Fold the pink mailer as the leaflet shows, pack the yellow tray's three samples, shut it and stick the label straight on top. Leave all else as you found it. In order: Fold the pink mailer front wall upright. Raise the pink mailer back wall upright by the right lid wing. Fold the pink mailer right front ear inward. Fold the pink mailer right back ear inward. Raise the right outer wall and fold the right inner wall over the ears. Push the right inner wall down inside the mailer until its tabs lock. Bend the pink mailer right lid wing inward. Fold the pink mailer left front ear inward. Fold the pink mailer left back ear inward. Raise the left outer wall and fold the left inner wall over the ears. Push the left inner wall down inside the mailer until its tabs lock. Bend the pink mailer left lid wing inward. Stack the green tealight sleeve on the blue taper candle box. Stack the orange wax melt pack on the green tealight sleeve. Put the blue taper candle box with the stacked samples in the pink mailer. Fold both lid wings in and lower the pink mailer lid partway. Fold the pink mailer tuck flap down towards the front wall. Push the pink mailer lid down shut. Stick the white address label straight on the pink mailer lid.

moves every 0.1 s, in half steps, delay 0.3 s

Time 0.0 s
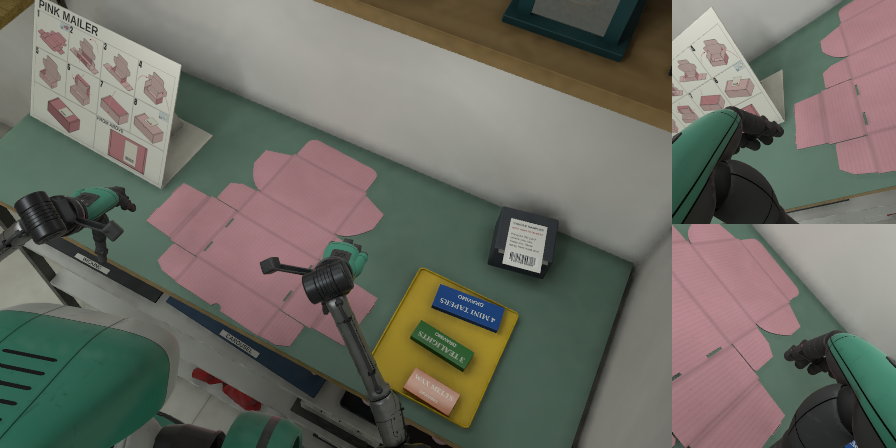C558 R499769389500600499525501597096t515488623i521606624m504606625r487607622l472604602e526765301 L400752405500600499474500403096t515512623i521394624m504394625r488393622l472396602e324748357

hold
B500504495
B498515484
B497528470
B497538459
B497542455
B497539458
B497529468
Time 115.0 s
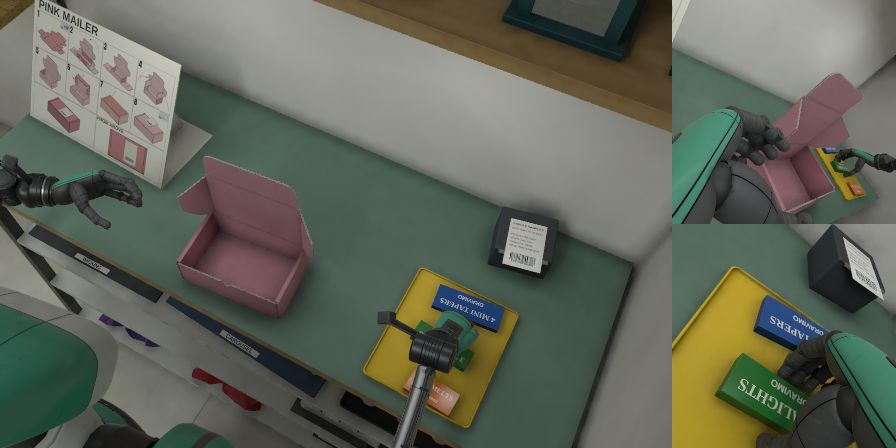C558 R551798368500600500558500581050t515514624i521578625m504579625r488579621l472581609e504766273 L397757421576515437436500423062t515492625i521414626m504415625r488414621l473412609e302751361

Rt501511498i500496499m500500499r500499500
Rt501514498i500494499m500497499r500498500
Rt500512498r500497499
Rt500513498i500492499m500496500l500497500
Ri500491498
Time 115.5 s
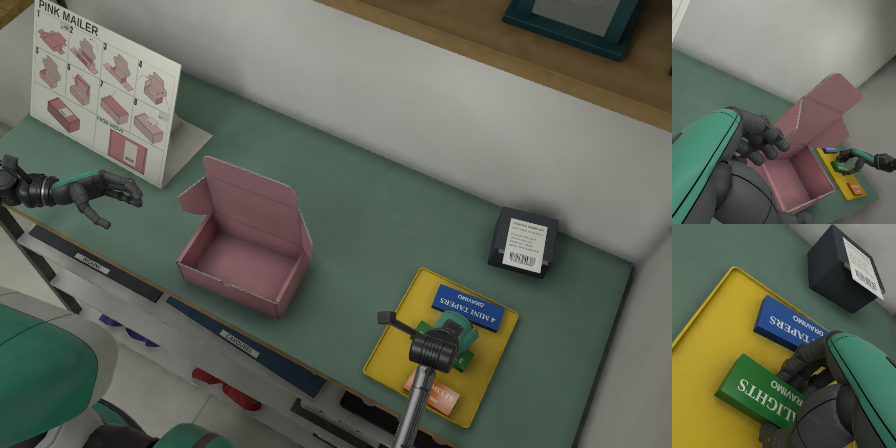C558 R551798368500600500559500581038t516520624i521573625m504574625r487572622l472572609e504766273 L397757422576515437436500423062t515492625i521414626m504415625r488414621l473412609e302751361

Rt500513497m500496499
Rt500514497
hold
R502488500
R504464504500498500500
R516452520502494500500
R535464544502486500500
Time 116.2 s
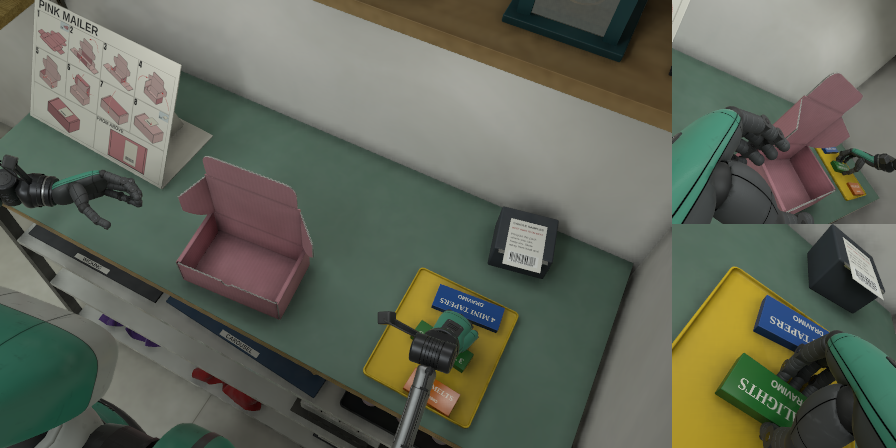C558 R551798368500600500559500581036t516521624i521572625m504572625r487572621l472569609e505766273 L397757422576515437436500423062t515492625i521414626m504415625r488414621l473412609e302751361

R551482566500480500500
R559490579500478500500
R552496570500480498500
R536504551500486498500
R519510528502492498500
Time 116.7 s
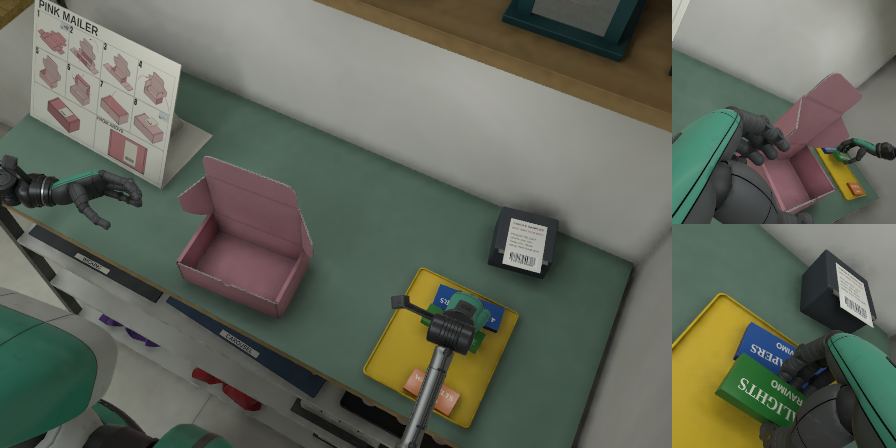C558 R558791377499600500551500586036t516521624i521572625m504572625r487572621l472569609e509761283 L397757421576515437436500423062t515492625i521414626m504415625r488414621l473412609e302751361

R507514511
R502514502
R500516498
R500512500
hold
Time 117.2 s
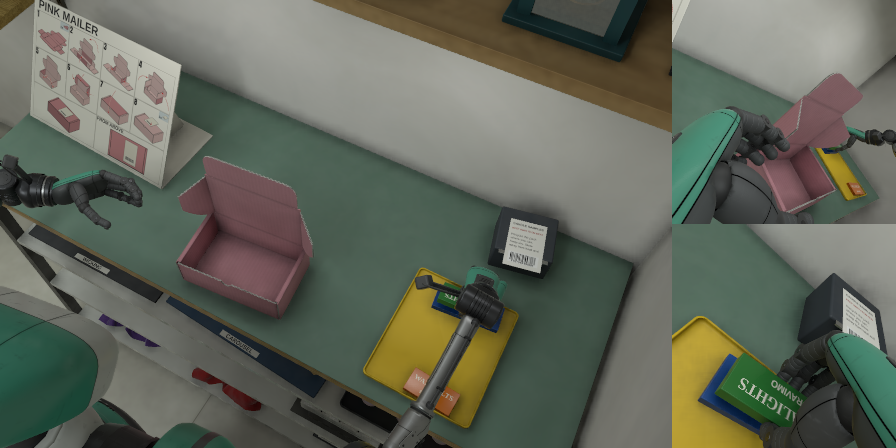C558 R566792388500600500541500591036t516521624i521572625m504572625r487572621l472569609e511756297 L397757422576515437436500423062t515492625i521414626m504415625r488414621l473412609e302751361

R500500500
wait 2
Rt499507499i500496500m500498500r500499500
Rt500499500i500499500m500499500r500499500
Ri500501500m500501500r500501500l500501500
Rt500499500i500502500m500502500r500502500l500502500
Rt500499500i500502500m500503500r500503500l500503500
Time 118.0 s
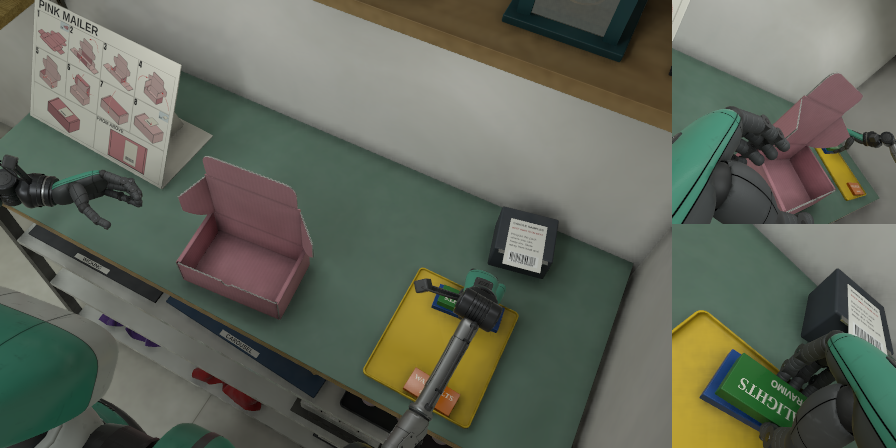C558 R566795388500600500541500591038t516519624i521573626m504573625r487572622l472569609e511756297 L397757422576515437436500423062t515492625i521414626m504415625r488414621l473412609e302751361

Rt500498500i500503500m500503500r500503500l500504500
Rt500491500i500509500m500508500r500509500l500513500
Rt500490500i500514499m500510500r500511500l500515500
Ri500509500
Ri500503500l500505500
hold
Ri500499500
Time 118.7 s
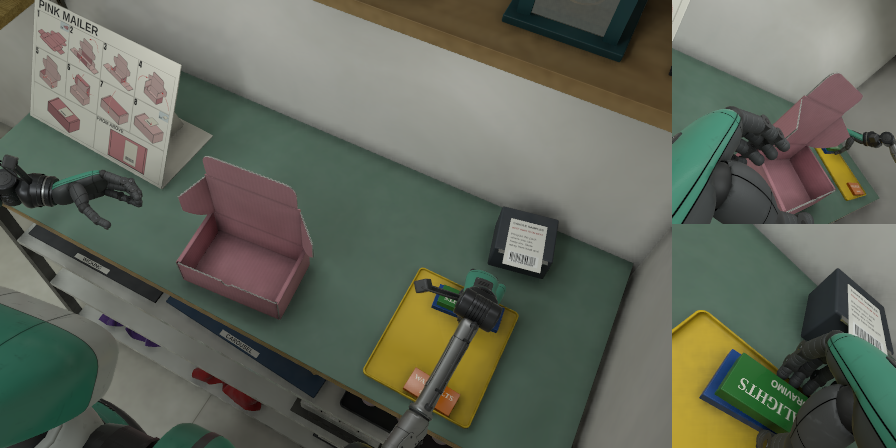C558 R566795388500600500541500591059t515510624i521585625m504583625r487584622l472586610e511756297 L397757422576515437436500423062t515492625i521414626m504415625r488414621l473412609e302751361

R500498500l500501500
R500496500l501500500
R498482498
R497460492
R491454473500502500500
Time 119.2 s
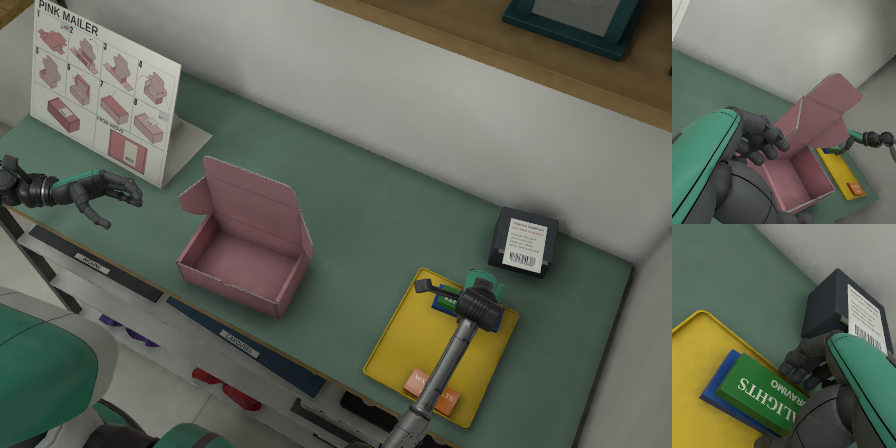C558 R566795388500600500541500591063t515508624i521586625m504585625r487586622l472589609e511756297 L397757422576515437436500423062t515492625i521414626m504415625r488414621l473412609e302751361

R482468444500506500500
R473484420500508500500
R468490408500510502500
R465492403500510502500
R465494403498510502500e477514405
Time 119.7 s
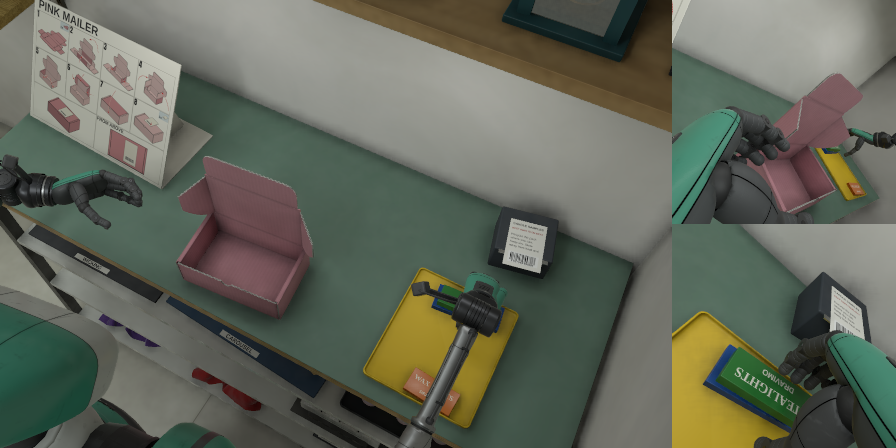C558 R563786378501600501545499590063t515508624i521586625m504585625r487586622l473588609e512758285 L397757422576515437436500423062t515492625i521414626m504415625r488414621l473412609e302751361

R465494403498510502500
R467494404498510502500
R467496404498508502500
R467496404500508502500
R475496423500508502500
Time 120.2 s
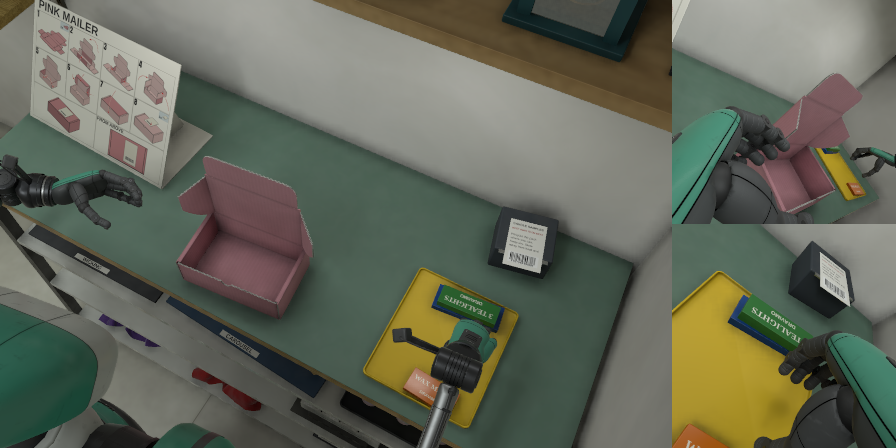C558 R555784356501600501552499586063t515508624i521586625m504585625r487586622l473588609e508761265 L397757422576515437436500423062t515492625i521414626m504415625r488414621l473412609e302751361

R486498460
hold
R500502500498500500500
hold
hold
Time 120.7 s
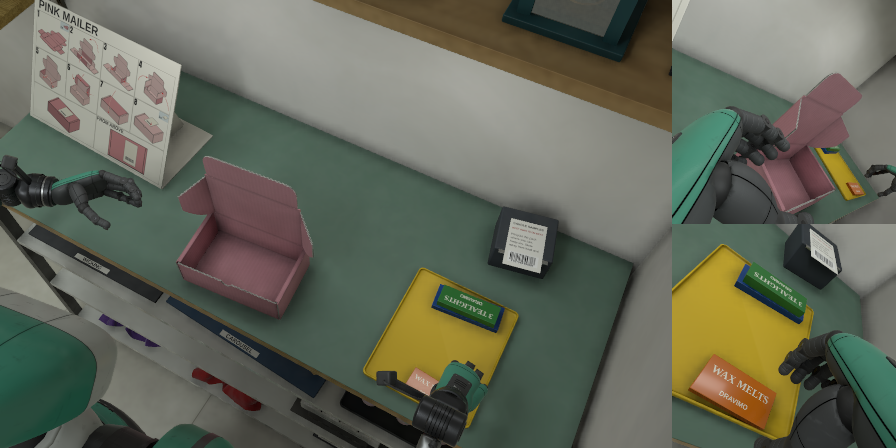C558 R548783338500600501557499582063t515508624i521586625m504585625r487586622l473588609e496764249 L397757421576515437436500423062t515492625i521414626m504415625r488414621l473412609e302751361

R487520525
R477542546
R479552542
R489548525
R495538511
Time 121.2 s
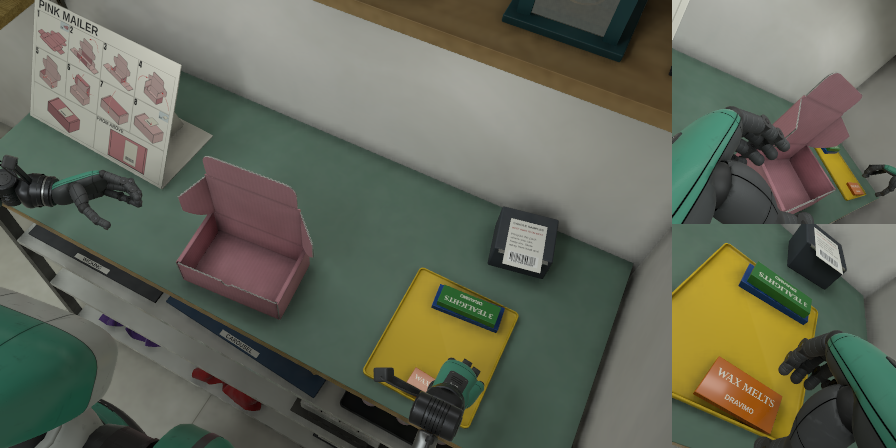C558 R546788343500600500557500582063t515508624i521586625m504585625r487586622l473588609e497765251 L397757421576515437436500423062t515492625i521414626m504415625r488414621l473412609e302751361

R500526504
R504514504
R505506509
R507500511
R507500509
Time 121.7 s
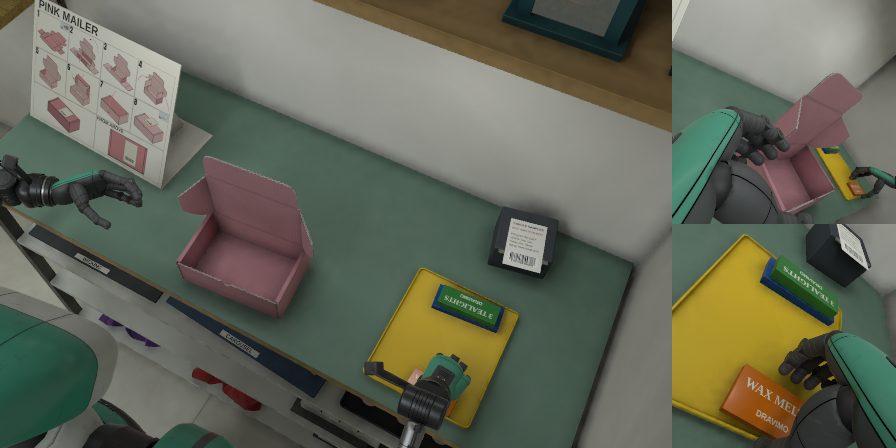C558 R545796346500600500557500582063t515508624i521586625m504585625r487586622l473588609e495767252 L397757421576515437436500423062t515492625i521414626m504415625r488414621l473412609e302751361

R505508507t500501500
R504514504t499501500
R502512502
Rt500504500
R502512500t500504501
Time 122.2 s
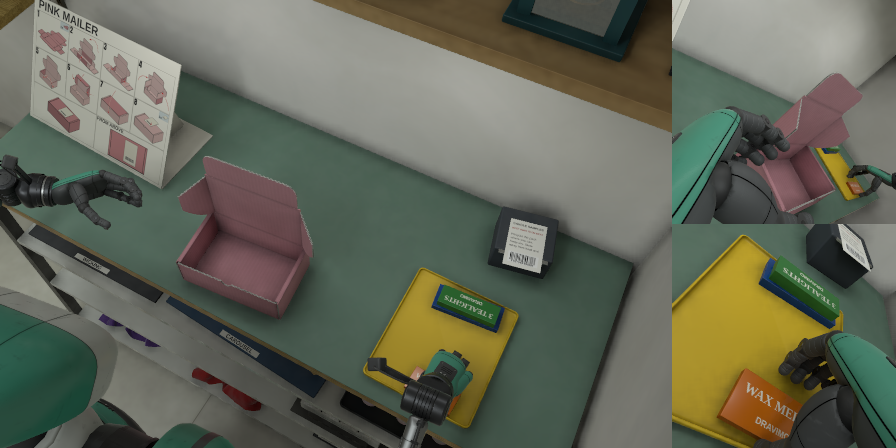C558 R546797349500600500557500582065t515505624i521586625m504585625r487586622l473588609e497767254 L397757421576515437436500423062t515492625i521414626m504415625r488414621l473412609e302751361

Rt500505501
Rt500504501i500497500m500497500r500497500
Rt501502500i500491500m500492500r500491500l500494500
Rt501501500i500488500m500488500r500488500l500490500
Rt501505500i500499500m500501500r500496500l499493499
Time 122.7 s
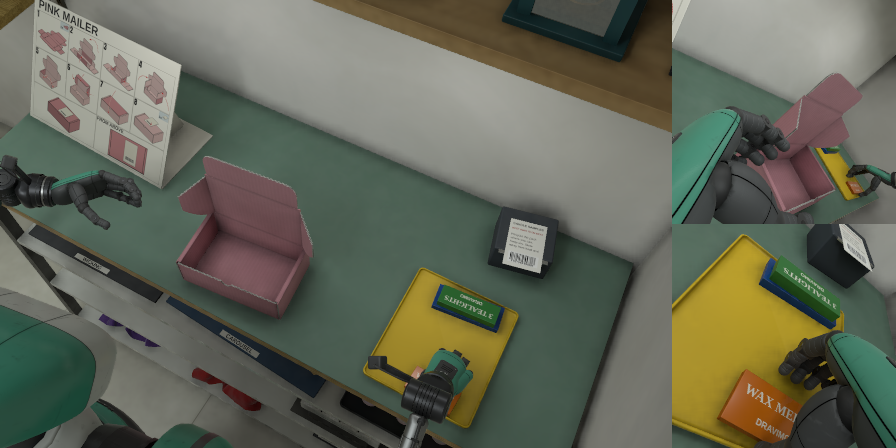C558 R546797349500600500557500582065t514505624i521585625m504585625r487585622l473588609e497767255 L397757421576515437436500423062t515492625i521414626m504415625r488414621l473412609e302751361

Rt501513500i500499500m500501500r500498500l499496499
Rt501519500i500497500m500500499r500499500l500497500
Rt501521499i500493499m500496499
Ri500495499
Rt501515498i500494499m500495500r500498500l500498500
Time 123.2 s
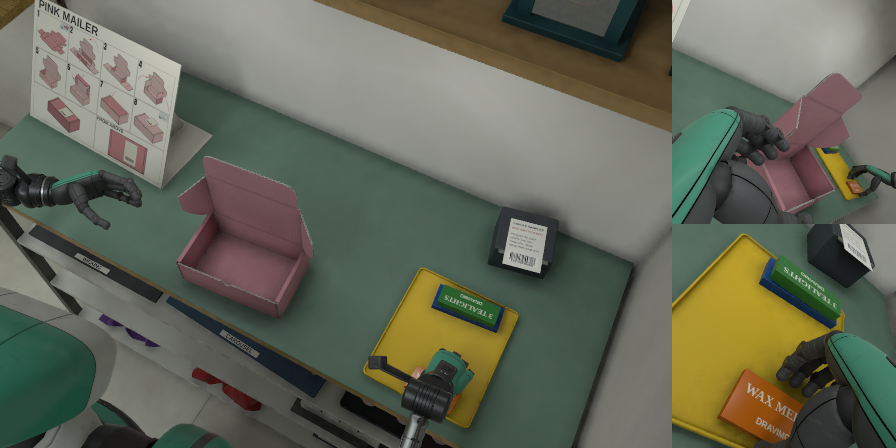C558 R546797349500600499557501582054t515508624i521577625m504579625r487576622l472578609e497767255 L397757421576515437436500423062t515492625i521414626m504415625r488414621l473412609e302751361

Ri500493499r500495500l500496500
Rt501514498i500492499m500496500r501496500
Rr501498499
Rt502515499i500494499r500498499
hold
Rr500499500
R500508498
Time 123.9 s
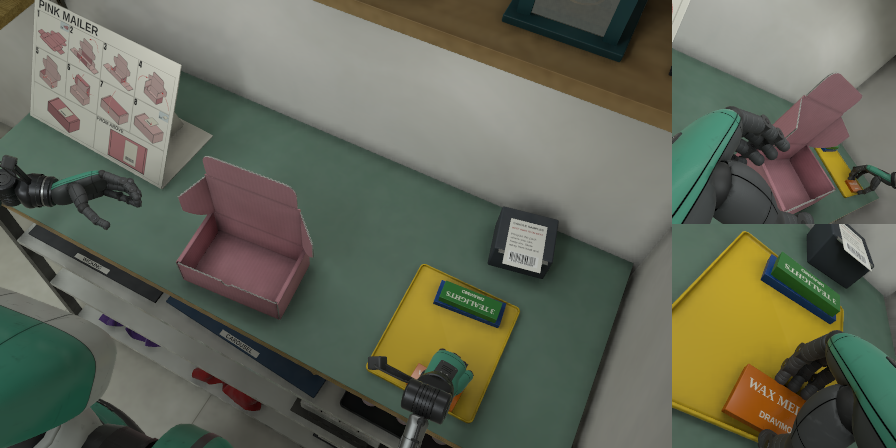C558 R546797349500600500557500582044t515515624i521573625m504574625r487573621l473572609e497767255 L397757421576515437436500423062t515492625i521414626m504415625r488414621l473412609e302751361

R497486494
R493462489
R496448498
R505450513500496500500
R521466543500494500500t500513498i499491499m500495499r500499500
R536482569500492500500
R544492586500490500500
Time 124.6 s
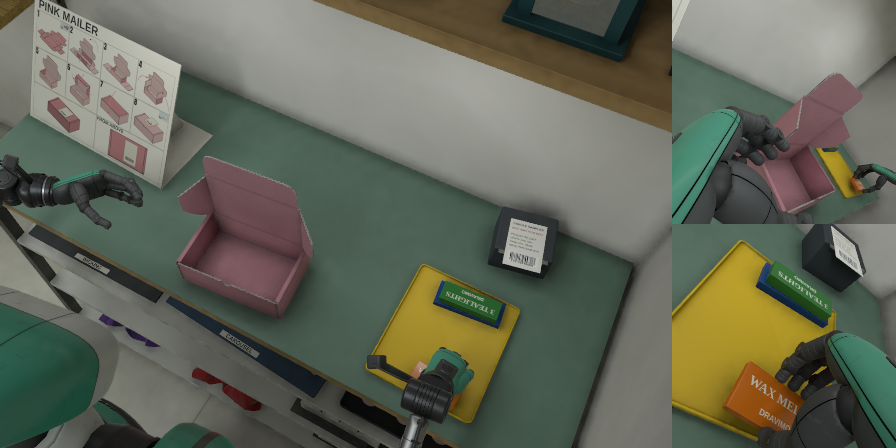C558 R545791348500600500557500582043t515517625i521575625m504575625r488572621l473572609e498766254 L397757422576515437436500423062t515492625i521414626m504415625r488414621l473412609e302751361

R546496592500488500500
R548496594502488500500 L500500500
R548496592502488498500
R546496592502490498500
R543498585502490498500
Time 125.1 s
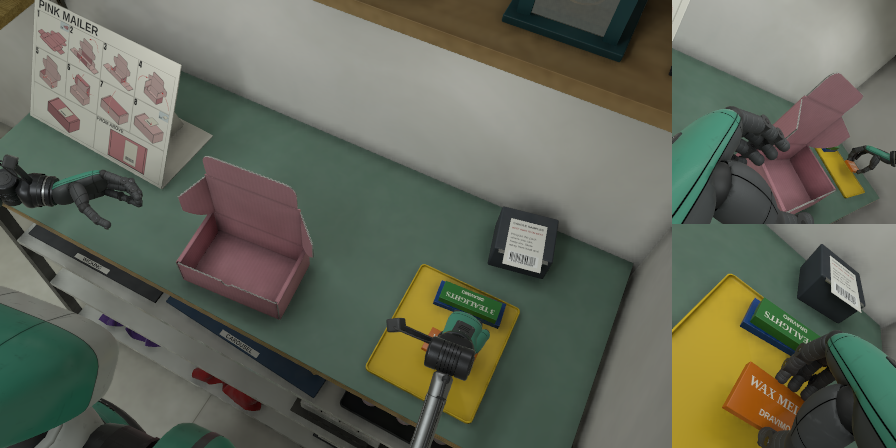C558 R556786367500600499549501587043t515516624i521575625m504575625r487572621l473572609e511759276 L397757422576515437436500423062t515492625i521414626m504415625r488414621l473412609e302751361

R529504562
R516510534500496498500
R505516513
R502514504
R500514500
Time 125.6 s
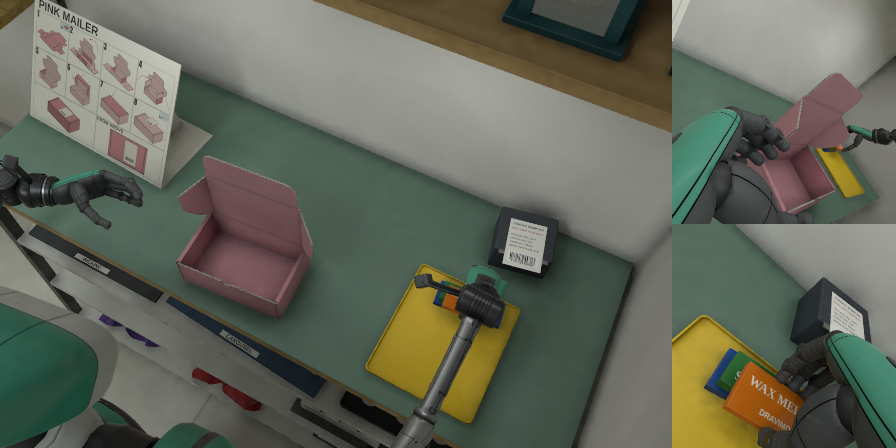C558 R566786386499600500542500591043t515516624i521575625m504575625r487572621l473572609e513754295 L397757422576515437436500423062t515492625i521414626m504415625r488414621l473412609e302751361

R500514500
hold
hold
hold
R502500500500500500500t499514498
